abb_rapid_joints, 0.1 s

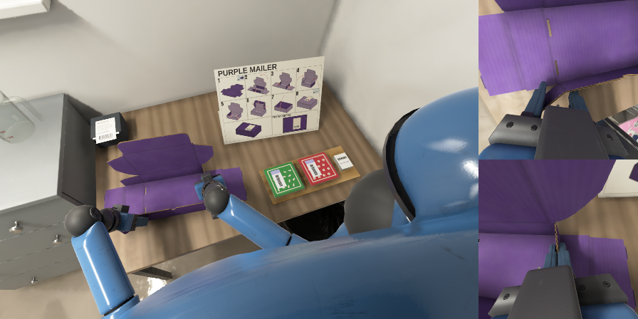R joints -31 -12 107 -26 -58 39, 477 -72 823, 70 -1 -71, -2 -100 0, 6. L joints 7 -6 111 17 -97 -37, 428 194 824, 17 -27 -95, -57 -81 13, 46. Torso joints 690. Base. Camera 89 -28 1599, 46 -21 -86, -42 -91 0
T_ROB_R: MoveAbsJ [-31.3,-11.6,106.7,-26.2,-58.4,38.9], vmax, fine, tool0;
T_ROB_R: g_MoveTo 6.3;
T_ROB_L: MoveAbsJ [6.9,-6.2,111.2,16.6,-96.8,-37.3], vmax, fine, tool0;
T_ROB_L: g_MoveTo 46.0;
Set_torso [689.5];
Set_base [0.0,0.0,0.0];

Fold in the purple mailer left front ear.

T_ROB_R: MoveAbsJ [-31.3,-11.5,106.3,-25.3,-58.2,37.9], vmax, fine, tool0;
T_ROB_R: g_MoveTo 0.1;
T_ROB_L: MoveAbsJ [3.7,-8.8,112.5,18.5,-93.2,-17.7], vmax, fine, tool0;
T_ROB_L: g_MoveTo 45.9;
Set_base [0.0,0.1,0.0];
